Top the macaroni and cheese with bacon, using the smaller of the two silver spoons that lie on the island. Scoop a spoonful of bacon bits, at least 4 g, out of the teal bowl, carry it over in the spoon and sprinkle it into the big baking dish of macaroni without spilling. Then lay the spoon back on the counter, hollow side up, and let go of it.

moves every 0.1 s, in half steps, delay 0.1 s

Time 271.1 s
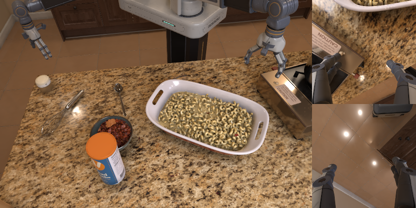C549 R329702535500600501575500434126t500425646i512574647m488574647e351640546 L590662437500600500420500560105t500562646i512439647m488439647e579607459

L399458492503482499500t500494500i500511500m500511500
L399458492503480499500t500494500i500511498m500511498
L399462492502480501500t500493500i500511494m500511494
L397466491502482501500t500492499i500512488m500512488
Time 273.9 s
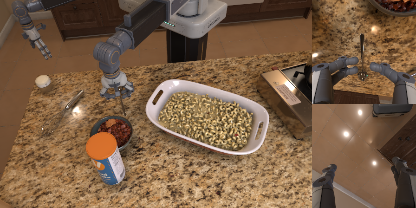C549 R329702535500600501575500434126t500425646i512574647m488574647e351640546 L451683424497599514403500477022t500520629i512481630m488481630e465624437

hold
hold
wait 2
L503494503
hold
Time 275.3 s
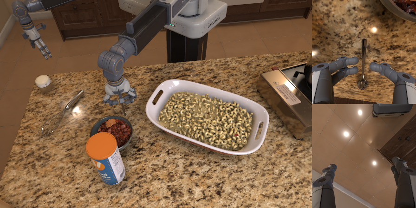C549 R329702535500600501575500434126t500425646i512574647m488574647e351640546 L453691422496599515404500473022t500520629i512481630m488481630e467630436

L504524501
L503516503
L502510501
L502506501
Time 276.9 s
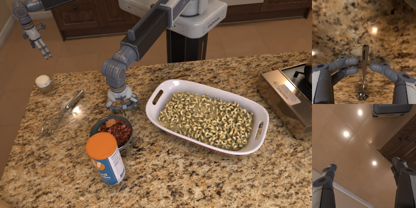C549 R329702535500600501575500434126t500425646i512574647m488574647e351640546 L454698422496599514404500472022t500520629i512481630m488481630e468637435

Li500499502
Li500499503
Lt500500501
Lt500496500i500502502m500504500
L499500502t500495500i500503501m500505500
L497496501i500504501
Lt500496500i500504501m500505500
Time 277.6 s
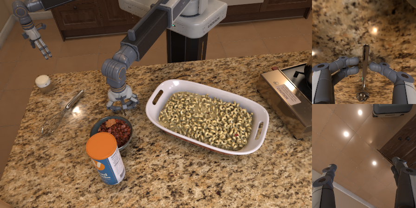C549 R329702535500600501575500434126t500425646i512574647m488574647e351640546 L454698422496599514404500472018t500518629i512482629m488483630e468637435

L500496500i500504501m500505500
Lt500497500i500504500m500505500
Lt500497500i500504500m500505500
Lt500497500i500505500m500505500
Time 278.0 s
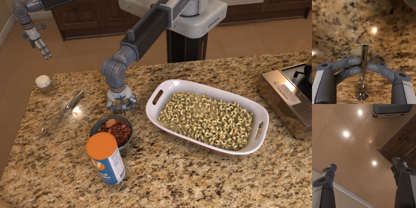C549 R329702535500600501575500434126t500425646i512574647m488574647e351640546 L454698422496599514404500472008t500514629i512488630m488489630e468637435

Lt500501500m500499500
Li500504501m500499500
L501498503t500498498i500501499m500503498
L501494503t500496498
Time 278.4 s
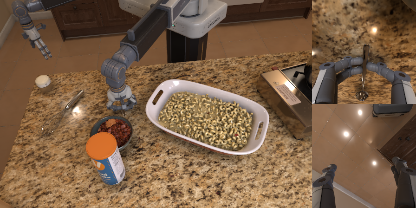C549 R329702535500600501575500434126t500425646i512574647m488574647e351640546 L454698422496599515404500472007t500514629i512491631m488490631e468637435

L501490503
L502484501i500501499m500503499
L502478501
L502470501
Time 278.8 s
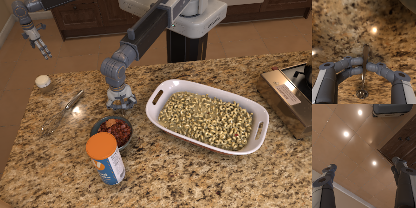C549 R329702535500600501575500434126t500425646i512574647m488574647e351640546 L454696422496599515404500472005t500513629i512490630m488491631e468636435

L502466501
L501466503
L501472503
L500482500
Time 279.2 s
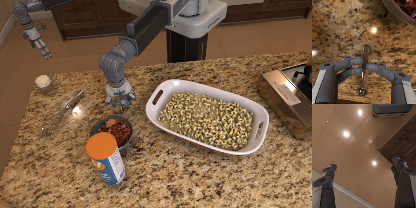C549 R329702535500600501575500434126t500425646i512574647m488574647e351640546 L454689422496599514404500472005t500513629i512490630m488491631e468629435

L502492501
hold
hold
L499492502498506499500
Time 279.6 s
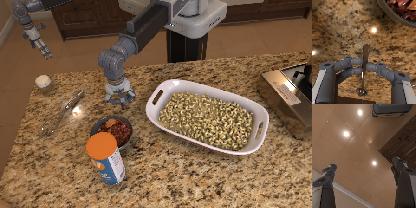C549 R329702535500600501575500434126t500425646i512574647m488574647e351640546 L454688422496599514404500472005t500513629i512490630m488491631e468629435

L497488501495514496500
L493480502492524493500
L491474501491532490500
L489466502487538489500t500498499m500504497
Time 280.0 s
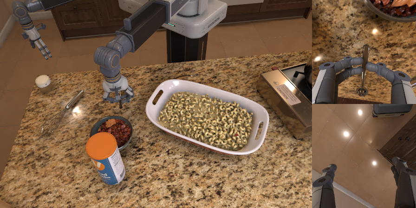C549 R329702535500600501575500434126t500425646i512574647m488574647e351640546 L453686422501599510401503485005t500513629i512490630m488491631e465627437

L487464502484542490500
L487462502482546492500
L484462497480546491500
L480462491479546493500
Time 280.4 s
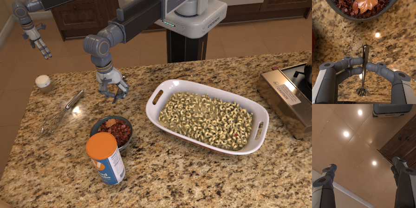C549 R329702535500600501575500434126t500425646i512574647m488574647e351640546 L449678421510599494403511519005t500513629i512491630m488491631e457620445

L476462483480546495500
L472460477479546499500
L469460474478546501500
L469462472478544501500
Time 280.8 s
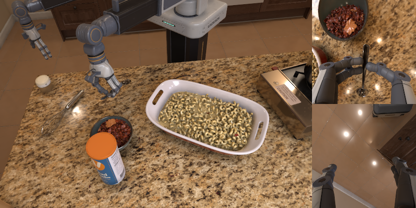C549 R329702535500600501575500434126t500425646i512574647m488574647e351640546 L443670416507597476415519549005t500513629i512491630m488491630e453615450

L468460470480544503500
L467460467478546507500
L466462463480546510500
L463462455481546510500
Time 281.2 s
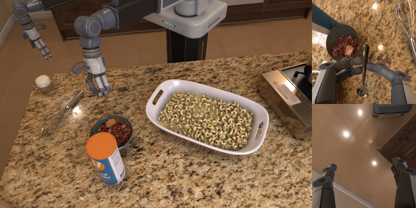C549 R329702535500600501575500434126t500425646i512574647m488574647e351640546 L436663409495592462431524569005t500513629i512491630m488491630e454611452

L456460449483546513500
L453460441482544515500
L452460439484544516500
L455464442488540515500
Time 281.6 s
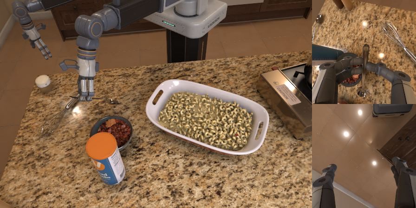C549 R329702535500600501575500434126t500425646i512574647m488574647e351640546 L426655397473586456455529584005t500513629i512491630m488491630e456608446

L461468448491534514500
L471476462493526513500
L481484474495518509500
L491492488
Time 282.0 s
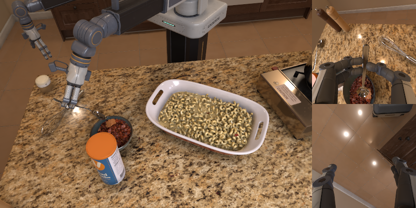C549 R329702535500600501575500434126t500425646i512574647m488574647e351640546 L417649386454579460473531591005t500513629i512491630m488491630e457606432

L499496497499502502500
hold
L503496503
hold
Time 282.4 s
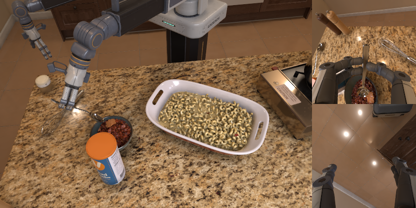C549 R329702535500600501575500434126t500425646i512574647m488574647e351640546 L417649386453579460474531591005t500513629i512491630m488491630e458606431

hold
L504502501503506503500
L507510505506512508500
L511516506506516513500
L514520507509520516500
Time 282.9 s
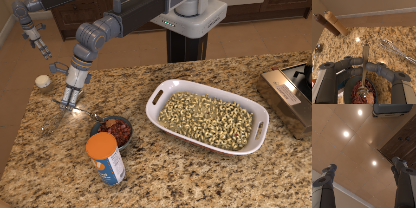C549 R329702535500600501575500434126t500425646i512574647m488574647e351640546 L417651386448578465478528593005t500513629i512491630m488491630e462608429

L515524505510520514500
L516528502509518512500
L519530500508514507500
L520532498507508505500
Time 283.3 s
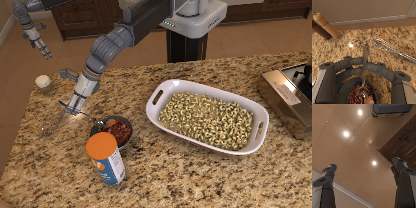C549 R329702535500600501575500434126t500425646i512574647m488574647e351640546 L420656387437574477489520597005t500513629i512491630m488491630e470615423

L520530497504504501500
L518524496
L518522498501500498500
L518520498499500496500t500496499i500502499m500505497
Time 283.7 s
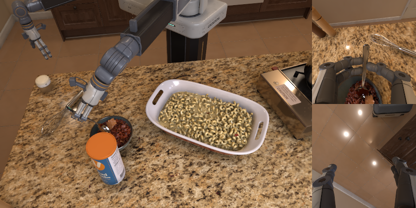C549 R329702535500600501575500434126t500425646i512574647m488574647e351640546 L424663386435574481491518598005t500513629i512491630m488491630e473621421

L518518498498502493500
L515518499496504492500
L513518505495508490500t500495498i500503499m500506497
L510518508495510485500
